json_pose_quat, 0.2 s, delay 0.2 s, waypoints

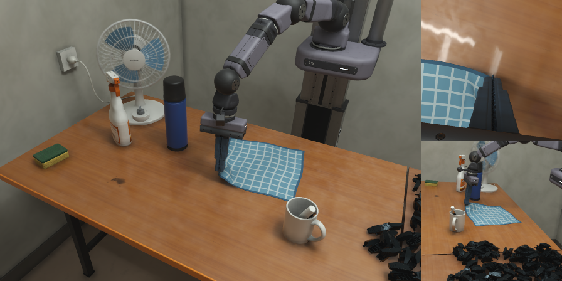R 627 -155 57, 12 1 -99, 17 -99 1, 2. Camera 1369 213 707, -73 -40 -56, -48 88 1
{"arm": {"position": [0.627, -0.155, 0.057], "rotation": [0.000, -0.995, -0.084, -0.061], "gripper": 0.002}}

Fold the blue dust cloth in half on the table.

{"arm": {"position": [0.613, -0.128, 0.117], "rotation": [-0.057, -0.996, -0.060, -0.024], "gripper": 0.003}}
